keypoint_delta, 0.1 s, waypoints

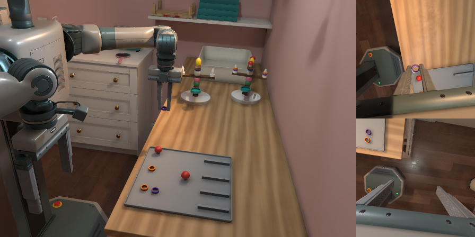R -263 471 532, 0 100 0, -16 0 -99, 128. L -29 536 1105, 0 100 -1, 99 0 -16, 25. Base. Camera 698, 2 47 88, 100 -5 0

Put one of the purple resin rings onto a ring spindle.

R500500501500500499500499499 L515481588486501505516501501 B500499500
